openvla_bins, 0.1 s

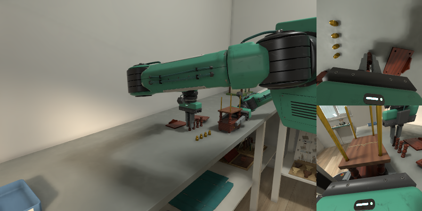R 363 81 1032, -72 42 -56, -66 -16 73, 72. L 161 99 1037, 2 97 23, -66 -16 74, 13. Base. Camera 371, -3 -97 -23

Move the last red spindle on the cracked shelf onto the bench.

128 128 128 128 128 128 143 128 128 128 129 128 128 116 128 128 128
